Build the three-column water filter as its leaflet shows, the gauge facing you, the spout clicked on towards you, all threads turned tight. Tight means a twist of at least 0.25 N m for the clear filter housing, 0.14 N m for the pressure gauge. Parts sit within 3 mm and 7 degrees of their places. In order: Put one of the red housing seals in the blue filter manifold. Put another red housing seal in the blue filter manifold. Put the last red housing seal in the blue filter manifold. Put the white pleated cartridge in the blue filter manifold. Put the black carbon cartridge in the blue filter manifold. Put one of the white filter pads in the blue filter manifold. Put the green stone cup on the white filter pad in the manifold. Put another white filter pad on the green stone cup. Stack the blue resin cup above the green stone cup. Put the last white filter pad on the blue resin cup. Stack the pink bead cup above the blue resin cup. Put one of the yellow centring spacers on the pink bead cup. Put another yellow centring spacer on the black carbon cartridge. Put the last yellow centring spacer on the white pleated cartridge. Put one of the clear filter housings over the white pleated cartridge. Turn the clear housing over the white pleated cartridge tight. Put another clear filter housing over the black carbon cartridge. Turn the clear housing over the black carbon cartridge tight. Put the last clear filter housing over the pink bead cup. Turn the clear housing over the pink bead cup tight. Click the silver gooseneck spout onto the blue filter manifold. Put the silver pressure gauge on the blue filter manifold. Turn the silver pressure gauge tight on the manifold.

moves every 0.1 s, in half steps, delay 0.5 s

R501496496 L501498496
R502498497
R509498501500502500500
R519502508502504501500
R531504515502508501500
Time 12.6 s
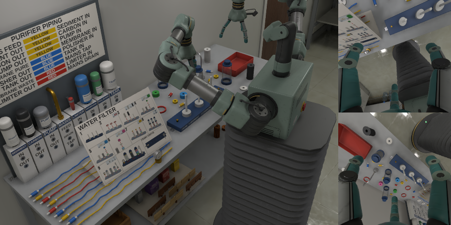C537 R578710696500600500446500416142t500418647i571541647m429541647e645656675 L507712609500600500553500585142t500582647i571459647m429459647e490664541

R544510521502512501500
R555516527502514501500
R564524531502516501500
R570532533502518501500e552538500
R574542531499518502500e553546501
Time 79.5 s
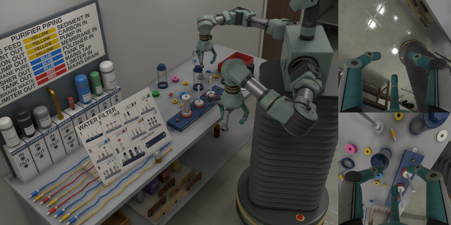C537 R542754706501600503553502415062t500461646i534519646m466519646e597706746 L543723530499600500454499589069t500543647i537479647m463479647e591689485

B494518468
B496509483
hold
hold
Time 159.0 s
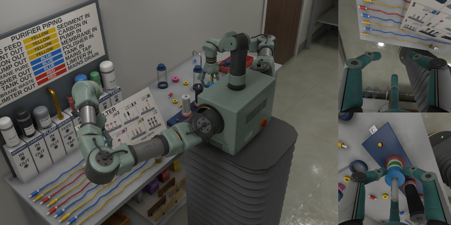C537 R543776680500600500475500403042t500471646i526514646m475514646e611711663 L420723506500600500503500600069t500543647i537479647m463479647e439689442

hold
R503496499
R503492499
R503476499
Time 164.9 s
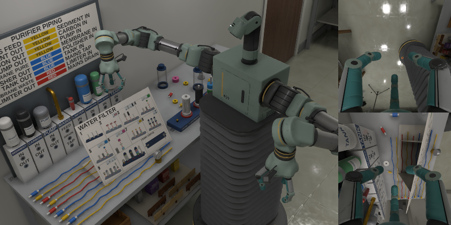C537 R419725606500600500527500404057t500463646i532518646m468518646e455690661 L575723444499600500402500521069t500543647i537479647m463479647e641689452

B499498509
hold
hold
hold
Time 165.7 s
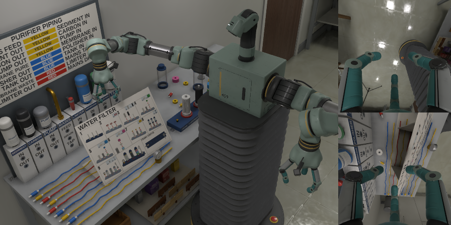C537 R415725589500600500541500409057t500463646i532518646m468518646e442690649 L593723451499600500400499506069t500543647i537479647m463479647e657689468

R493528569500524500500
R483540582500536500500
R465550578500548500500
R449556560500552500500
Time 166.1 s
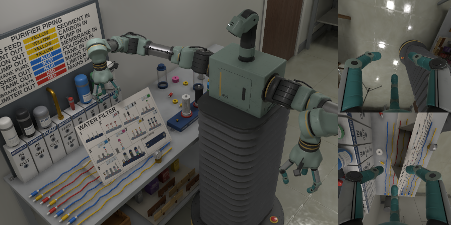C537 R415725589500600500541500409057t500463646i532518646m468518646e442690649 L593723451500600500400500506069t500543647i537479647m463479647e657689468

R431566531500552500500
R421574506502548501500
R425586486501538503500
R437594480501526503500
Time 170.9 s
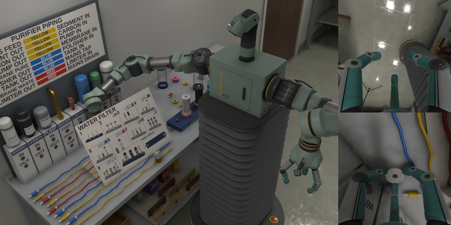C537 R393800603500600500485500401039t500473647i524514646m476514647e443721649 L593723451499600500400499506069t500543647i537479647m463479647e657689468

R502392501
R502374501
R504368502
R504366500
R507366499
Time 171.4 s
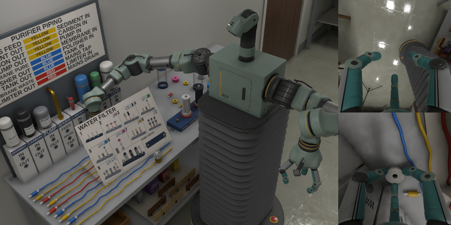C537 R393796603500600500485500401038t500473646i524514646m476514647e443717650 L592723451500600500400500506069t500543647i537479647m463479647e657689468

R512368492501496498500
R521370488500494500500
R534374478500490500500
R548380471500486500500
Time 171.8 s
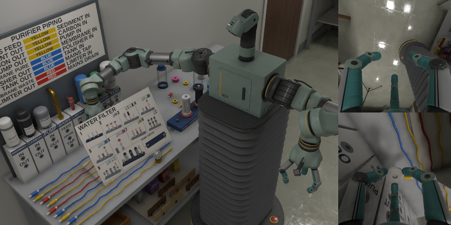C537 R393774603500600500485500401038t500473646i524514646m477514647e444709653 L593723451499600500400500506069t500543647i537479647m463479647e657689468

R565394459501476498500
R578408449501468498500
R590428442500460500500
R601448436500452500500
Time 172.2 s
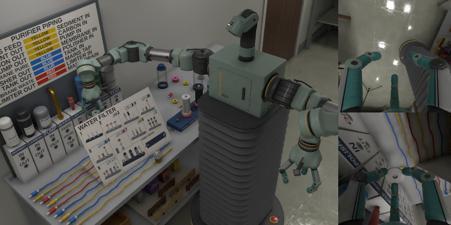C537 R396750602500600499487499401038t500473646i524514646m477514647e443701653 L592723451500600500400500506069t500543647i537479647m463479647e657689468

R607470432500444500500
R610484431501440498500
R609498428501440498500
R609506428501440498500
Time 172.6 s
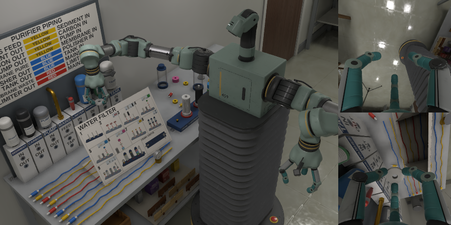C537 R405733595500600499500499400038t500473646i524514646m477514647e443695651 L593723451500600500400500506069t500543647i537479647m463479647e657689468

R608518430500442500500e484502438
R607528432498448499500e485508432
R600546438499456497500
R592562443499464497500
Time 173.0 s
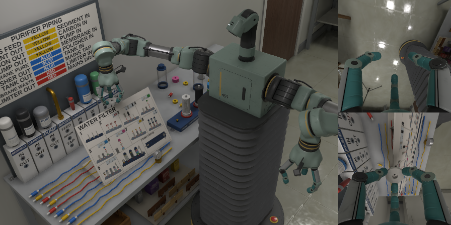C537 R426726581499600500537500407038t500473646i524514646m477514647e441692645 L593723451500600500400500506069t500543647i537479647m463479647e657689468

R570578457499474497500
R549584469498484499500
R526574485
R513554495
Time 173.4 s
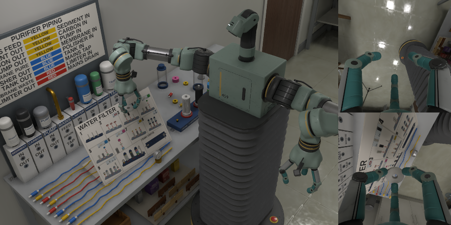C537 R446730568499600500567501426038t500473646i524514646m477514647e438693633 L593723451500600500400500506069t500543647i537479647m463479647e657689468

R504530502
hold
hold
hold
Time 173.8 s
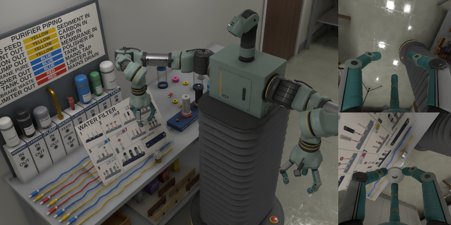C537 R458745560500600500578500437038t500473646i524514646m477514647e436702625 L593723450499600500400500506069t500543647i537479647m463479647e657689468

B499500499
B492501491
B479503476
B465507459
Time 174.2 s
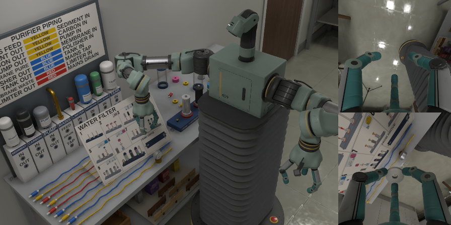C537 R459750559500600500578500437038t500473646i524514646m477514647e436704625 L593723451499600500400499506069t500543647i537479647m463479647e657689468

B453509446
B445511436
B441512432
B442512432
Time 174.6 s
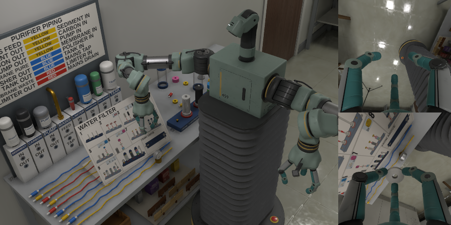C537 R460751564501600500576500435038t500473646i524514646m477514647e441704631 L590724451500600500400500509069t500543647i537479647m463479647e656689468

B447511438
Ri492497497m507495497 B456509448
B468506463
B483503480
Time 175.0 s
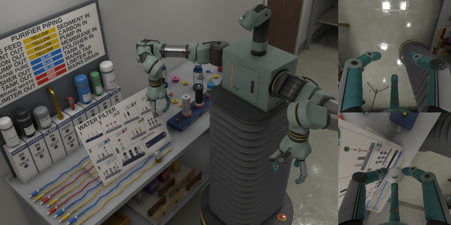C537 R475750594500600499565500424038t500473646i524514646m477514647e460704657 L587723463499600500403499524069t500543647i537479647m463479647e654689468

B492499489
B488492482
Ri494496498 B475484466
B462478450
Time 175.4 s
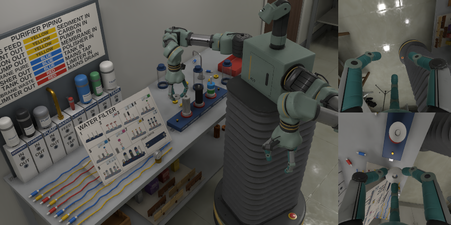C537 R497750623500600500551500414038t500473646i523514646m476513647e498704692 L584723474499600500409499541069t500543647i537479647m463479647e648689468

B453474438
B448472432
B448472432
B452474436
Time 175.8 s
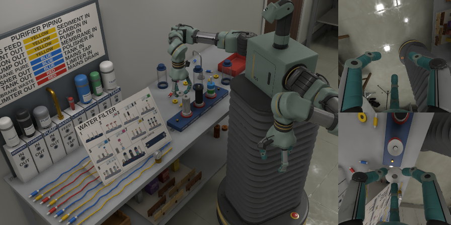C537 R500751633501600501545500411038t500473646i523514646m476513647e508704704 L577725479500600501412500547069t500543647i537479647m463479647e644689471

B460478446
B471484460
B484491478
hold
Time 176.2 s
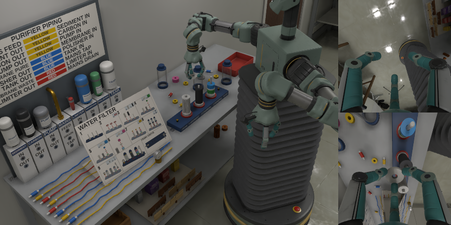C537 R525750676499600499527499404038t500473646i524514646m476513646e543704742 L572722510499600500422499563069t500543647i537479647m463479647e633689486

hold
hold
hold
hold
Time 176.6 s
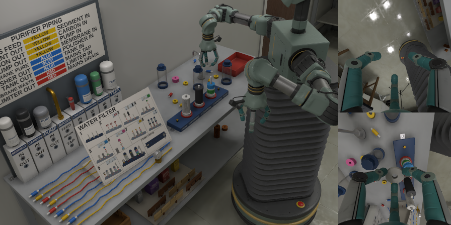C537 R542750698500600499516499401038t500473646i524514646m476513646e568704761 L568723528499600500430500572069t500543647i537479647m463479647e626689497

hold
hold
hold
hold
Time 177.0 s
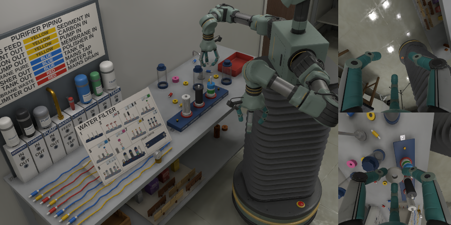C537 R540750697500600500516500401038t500473646i524514646m476513646e568704761 L566724526500600500430500572069t500543647i537479647m463479647e626689497

hold
hold
Rm507497497
R504498494500494500500
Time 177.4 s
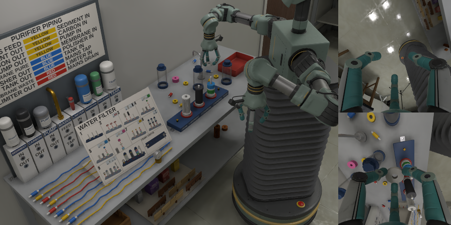C537 R541750698500600500516500401038t500473646i524514646m476513646e568704761 L568723527499600500430499572069t500543647i537479647m463479647e627689497

R505500482500486500500
R506502467500470500500
R507504456500456500500
R507504449500444500500
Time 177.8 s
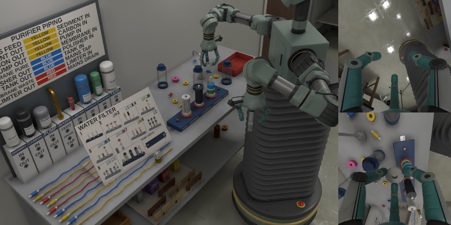C537 R541750697500600500516500401038t500473646i524514646m476513646e568704761 L567723527500600500430500572069t500543647i537479647m463479647e627689497

R509504449498440501500
R510506453498444501500
R510510459498454501500
R507516468500468500500
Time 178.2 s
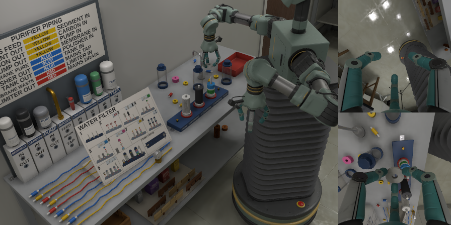C537 R542751692500600500531500405038t500473646i524514646m477514646e565704757 L567723527499600500430500572069t500543647i537479647m463479647e627689497

R504522480500482500500
R503520491500492500500
hold
R503502501
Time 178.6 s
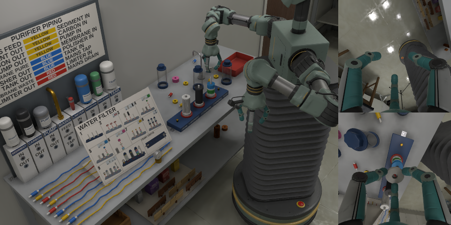C537 R543752684500600500559500420038t500473646i524514646m477514646e560703752 L567723527500600500430500572069t500543647i537479647m463479647e627689497

hold
R503498501
hold
hold
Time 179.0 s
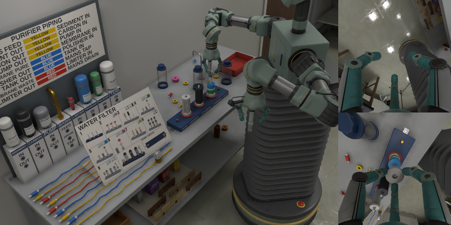C537 R543756680500600500568500427038t500473646i524514646m477514646e557705749 L567723527500600500430499572069t500543647i537479647m463479647e627689497

hold
R501510502
R499524503
R499534503
R501536502
R503544501
R503552501
R503546501
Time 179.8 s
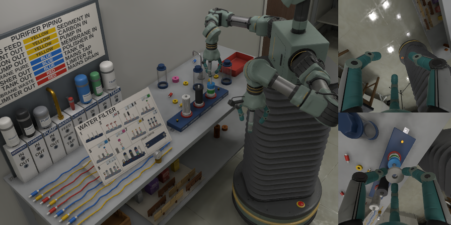C537 R543757680500600500568500427038t500473646i524514646m477514646e557707749 L567723527499600500430499572069t500543647i537479647m463479647e627689497

R501534502
R503518503
hold
hold
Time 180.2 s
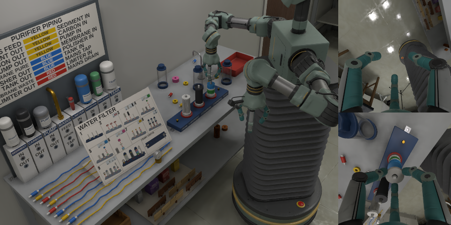C537 R543765680500600500568500427038t500473646i524514646m477514646e558712749 L567723527499600500430499572069t500543647i537479647m463479647e627689497

hold
R501498502t500503499i497498499m503498499
Rt500501500i499500500m501500500
R501496502t500498500i501501500m499501500
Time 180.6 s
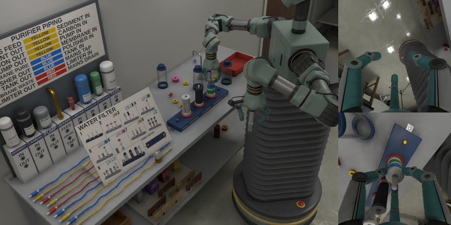C537 R543771680500600500568500427038t500473646i524514646m477514646e558715749 L567723527500600500430499572069t500543647i537479647m463479647e627689497

Rt500497500i502501500m498501500
Rt500496500i503502500m497502500
R503498501t500492500i507504500m493504500
Rt500492500i507504500m493504500
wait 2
Rt500499500
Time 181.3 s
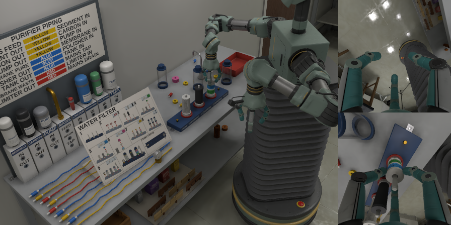C537 R543771680500600500568500427043t500471647i526515647m475515646e558715749 L567723527499600500430499572069t500543647i537479647m463479647e627689497

hold
R501496502
R501486502
R501468504
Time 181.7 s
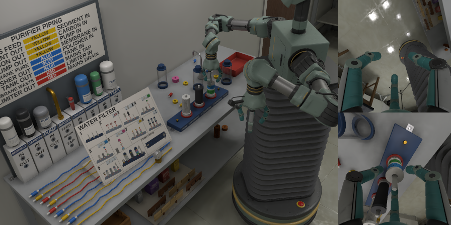C537 R543771680500600500568500427059t500463647i532519647m468519646e558715749 L567723527499600500430499572069t500543647i537479647m463479647e627689497

R497444509
R487422519
R473416534
R459422549
R446442566
R433464580
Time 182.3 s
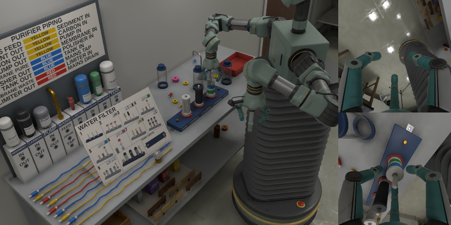C537 R542768680500600500568500427059t500462647i533519647m468519646e558712749 L567723527500600500430499572069t500543647i537479647m463479647e627689497

R424486592
R421504595
R421516595
R423526592
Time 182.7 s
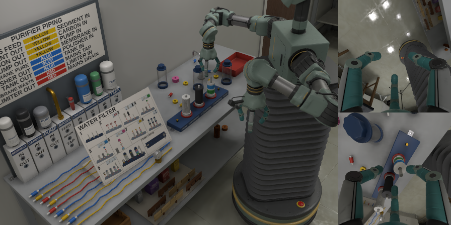C537 R537754686500600499568500427059t500462647i533519647m468519646e561702753 L567723527499600500430499572069t500543647i537479647m463479647e627689497

R422534590
R425542587
R426548585
R430556582
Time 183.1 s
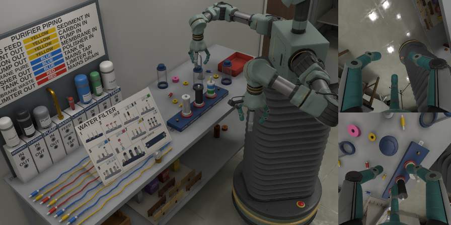C537 R525751700501600499568499427059t500462647i533519647m468519646e565700758 L567723527499600500430499572069t500543647i537479647m463479647e627689497

R435566578
R441578572
R451586558
R465590541
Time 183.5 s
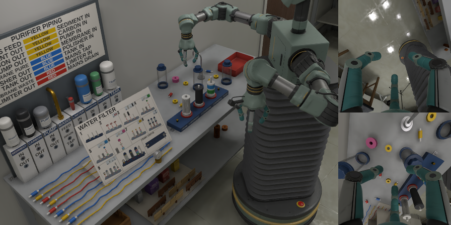C537 R508758719501600499568499427059t500462647i533519647m468519646e566702759 L567723527499600500430499572069t500543647i537479647m463479647e627689497

R478580524
R491562511
R497538503
hold
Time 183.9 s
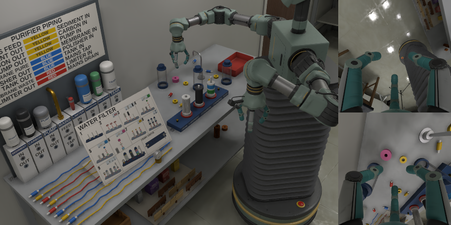C537 R496771733501600499568499427059t500462647i533519647m468519646e562709755 L567723527499600500430499572069t500543647i537479647m463479647e627689497

R502504499
hold
hold
hold
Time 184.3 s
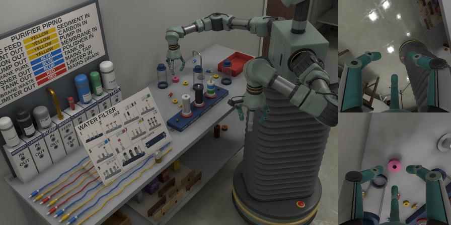C537 R492784737501600499568499427059t500462647i533519647m468519646e561714752 L567723527499600500430500572069t500543647i537479647m463479647e627689497

hold
hold
R504512499502502499500
R504526499
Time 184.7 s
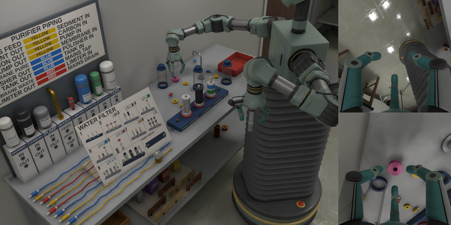C537 R492787737500600500568500427059t500462647i533519647m468519646e560716751 L567723527499600500430500572069t500543647i537479647m463479647e627689497

R503544497
R502550499
R502546499
R503534501
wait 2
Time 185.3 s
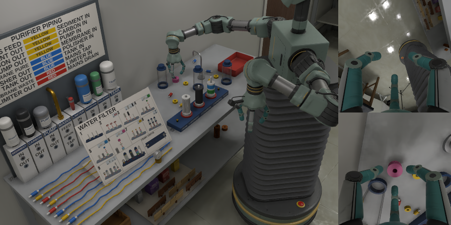C537 R492790737501600500568500426059t500462647i533519647m468519646e560717751 L567723527499600500430499572069t500543647i537479647m463479647e627689497

hold
Rt500504500i496498500m503498500
Rt500512500i490494500m510494500
Rt500512500i490494500
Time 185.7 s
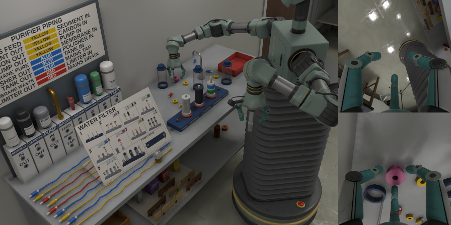C537 R492798737501600500568500426059t500462647i533519647m468519646e560722748 L567723527500600500430500572069t500543647i537479647m463479647e627689497

Rt500512500i490494500m510494500
Rt500503499i496498499m503498499
Rt500505498i493496497m506496498
Rt500508496i489494495m510494495
hold
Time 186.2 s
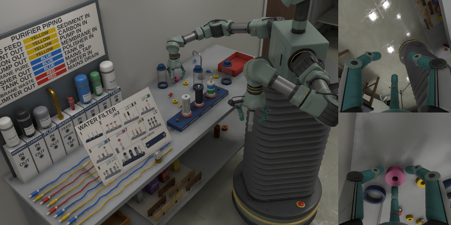C537 R492798737501600500568500426053t500466647i530517647m470518646e560722748 L567723527499600500430499572069t500543647i537479647m463479647e627689497

R502494499
R503478497i490494496
R504454492
R507424481
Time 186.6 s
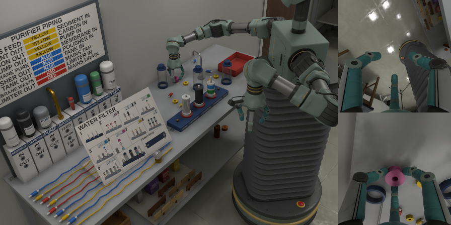C537 R492798737501600500568500426039t500474647i524514647m476514647e560722748 L567723527499600500430500572069t500543647i537479647m463479647e627689497

R512404465
R519398441
R525404422
R534416409500500500500
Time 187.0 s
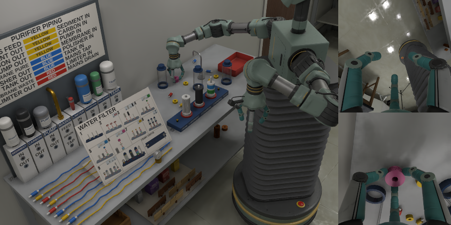C537 R492798737501600500568500426037t500474646i523514646m477513646e560722749 L567723527500600500430500572069t500543647i537479647m463479647e627689497

R541426405
R552436401
R560442401
R570450404
